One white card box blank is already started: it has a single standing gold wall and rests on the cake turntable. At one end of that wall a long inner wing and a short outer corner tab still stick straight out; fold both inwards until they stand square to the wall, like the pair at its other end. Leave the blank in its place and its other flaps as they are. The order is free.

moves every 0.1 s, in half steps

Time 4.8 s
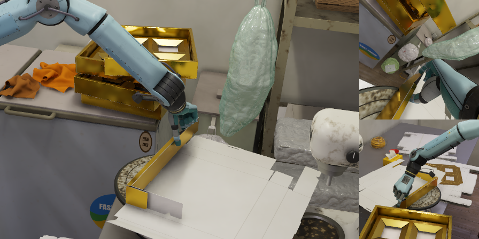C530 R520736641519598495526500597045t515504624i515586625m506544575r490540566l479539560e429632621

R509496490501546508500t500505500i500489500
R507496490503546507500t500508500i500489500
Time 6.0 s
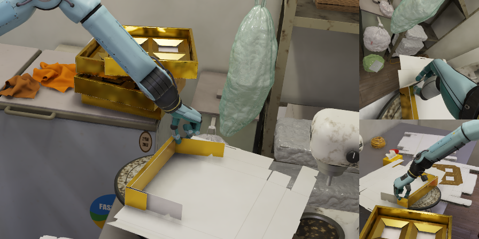C530 R523736635502600496589500545006t515529623i517556624m506544572r490540564l479539557e424627632

R500496489508548503500t501501500i500499500m500500497r500500497l501500498e491494524
R500496489507544501500t500499501i499501501m500500497r500500497l500500498e491496524
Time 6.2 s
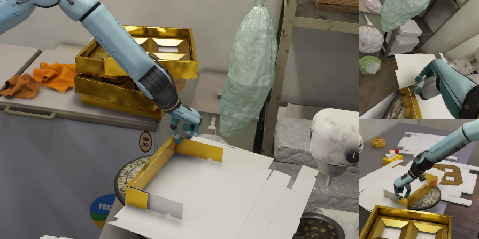C530 R523736634500600498595500532005t515529623i517555624m506544570r490540562l479540556e423626635

R499498494504530500500t500500501m500500497r500501498l500501498
Ri500499500
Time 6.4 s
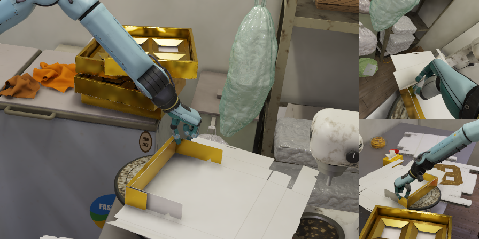C530 R523736634500600500597500523006t515528624i516556624m506544568r490540561l479540555e423626636

Rt500502500i500497500m500500499
R498498501500502500500t500502500r500501500
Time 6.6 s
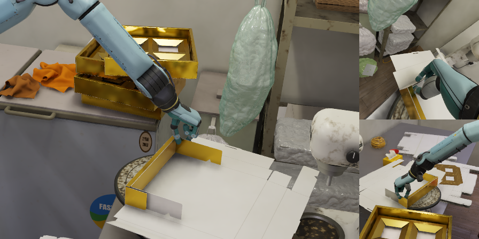C530 R523736634500600500597500522005t515529624i516555625m506544568r490540561l479541554e422626637

hold
Rm500500501l500500501
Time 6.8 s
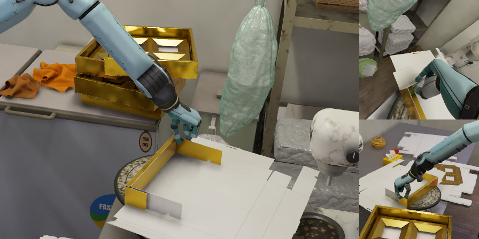C530 R523736634500600500598500522005t514529624i516554625m506544568r490541561l479541554e422626637

Ri500499500m500500502r500500501l500499501
R498498501500496500500t501501500
R498496501500482500500m500500499l501500500
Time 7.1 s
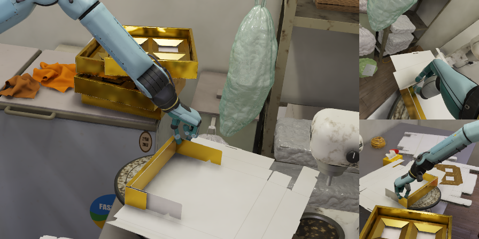C530 R523736634500600500598500522004t514529624i516554625m506544569r490541561l478540555e422626637

R500490500500470500500t500499500i500501500r500500499l500501499
R503462501500474500500
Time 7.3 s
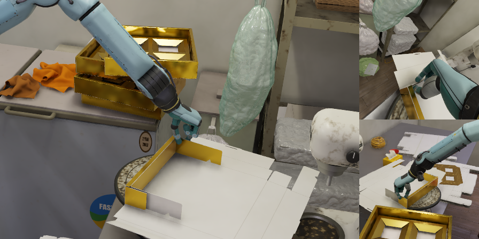C530 R523736634500600500595500530004t515529624i516554625m506544568r490541561l479540555e423626635

R503432501t500498500i500502500
R486400502t500498500i499503500m500500501r500500501
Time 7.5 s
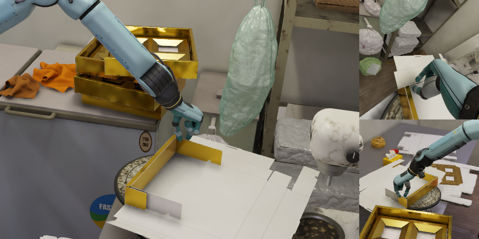C530 R523732634500600500594500535006t514528624i516554625m506544568r490541561l478541554e422625635

R463384496500498500500t501495500i499511500m500500502r500500502l501499502
R433384492t501492500i499514500m500500502r500499503l501498503e422408497
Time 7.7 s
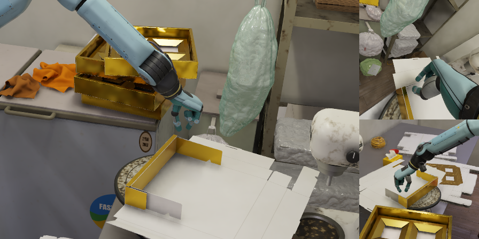C530 R521722634500600500593500536009t514526624i516558625m506544569r490541561l478540555e418619636

R415398491t500491500i499514500m500500502r500499503l500499504
R431434493t500495500m500500502r500500502l500499502
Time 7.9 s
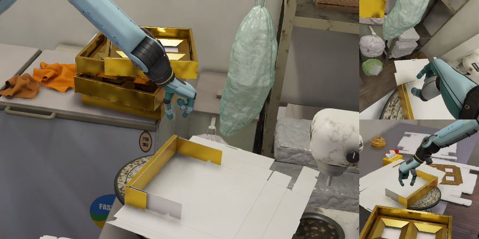C530 R515713633500600500593500536020t515521624i515568625m506544570r490540564l479539557e410611635

R462468497t500499500m500500502r500500502l500500502
R488492499m500500502
